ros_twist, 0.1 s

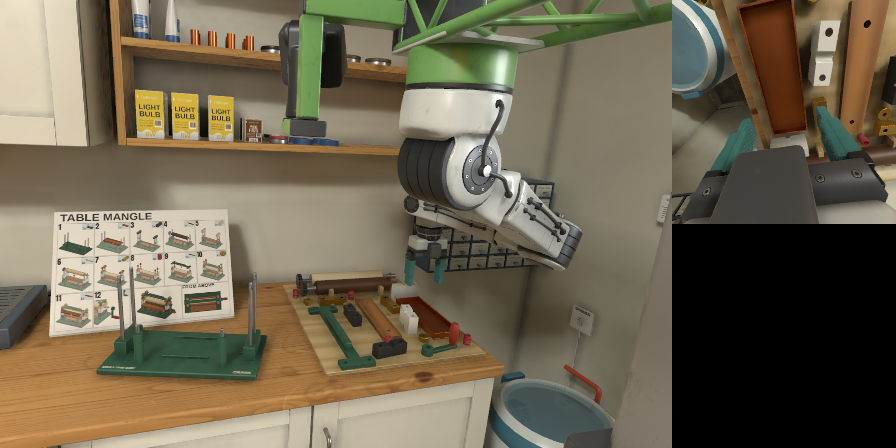R 795 -224 1015, 0 0 -100, -7 100 0, 81. Base. Camera -210 300 1423, 94 -25 -23, -24 -97 6

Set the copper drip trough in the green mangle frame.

twist: {linear: {x: 0.001, y: 0.000, z: -0.037}, angular: {x: 0.00, y: 0.00, z: 0.00}}
gripper: {position: 0.081}
cmd_vel: {linear: {x: 0.000, y: 0.000}, angular: {z: 0.00}}
